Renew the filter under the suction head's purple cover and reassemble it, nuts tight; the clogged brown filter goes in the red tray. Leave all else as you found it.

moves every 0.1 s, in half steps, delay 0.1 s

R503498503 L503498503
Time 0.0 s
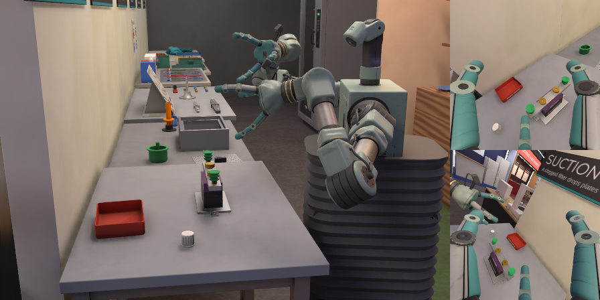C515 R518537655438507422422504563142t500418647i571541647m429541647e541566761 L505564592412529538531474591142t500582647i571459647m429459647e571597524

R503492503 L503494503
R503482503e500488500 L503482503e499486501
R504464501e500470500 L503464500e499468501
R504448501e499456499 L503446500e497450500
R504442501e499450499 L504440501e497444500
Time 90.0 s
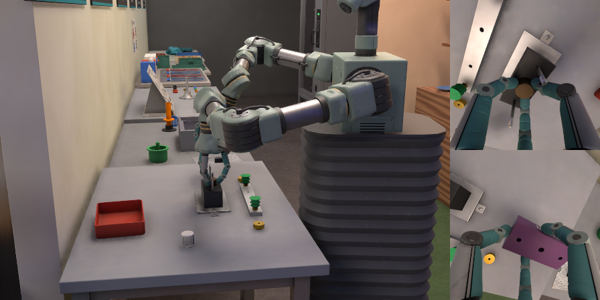C515 R484612674459591498489498599058t500466646i534520647m467520647e531538738 L487626618500600500460500408026t500520646i518490646m481489646e510572552

L503482500i470517479m531518479
L503472500t500476486i468518477m532519477
L503464500t500473483i465519472m536520472
L503456500t500471481i462521468m539522468
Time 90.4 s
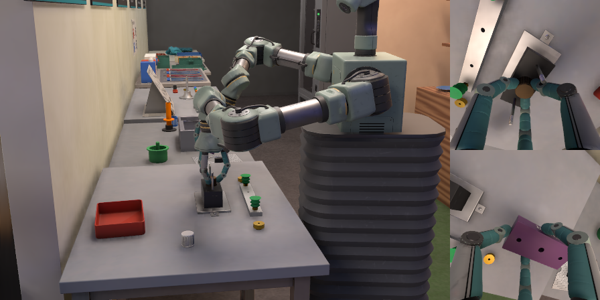C515 R483612674459591498489498599058t500466646i534520647m467520647e531538738 L487624618501600500460500408025t500519646i518490646m481490646e510571552

L503446500t500470480i461522466m540522466
L503430500
L496412496m540523466
L471410482500500506500
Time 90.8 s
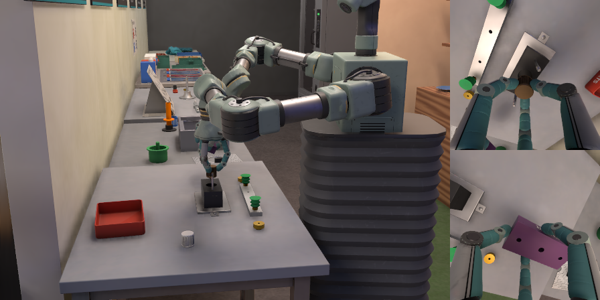C515 R484612674459591498489498599058t500466646i534520647m467520647e531538738 L487612618500600500460500408024t500518645i517490646m481489646e509562552

Rt500509498m520494494 L443424465501500511500
L418452447501500517500
L402474438498500520500
L395490434500500521500
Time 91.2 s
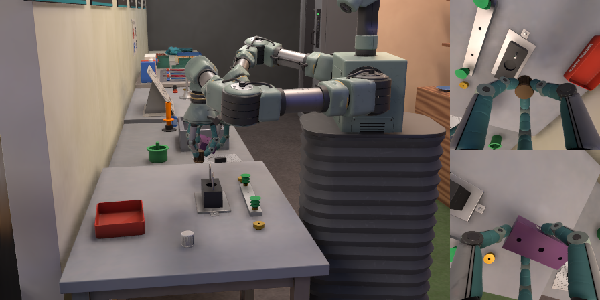C515 R484612674459591498489498599058t500466646i534520647m467520647e531538738 L474602611492600500460497409024t500518645i517490646m481489646e510554548

L392496432498500523500
L393498433501500523500
L393498433498500523500
L393498433498500523500
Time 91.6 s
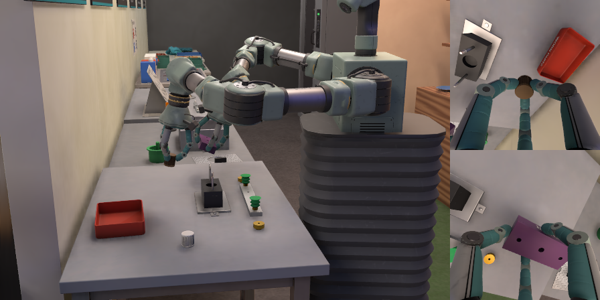C515 R484612674459591498489498599058t500466646i534520647m467520647e531538738 L454601599479598500461492408024t500518645i517490646m481489646e511554545

L394498436498500523500
L394498436500500524500
L395502437501500523500
L402522441500500521500
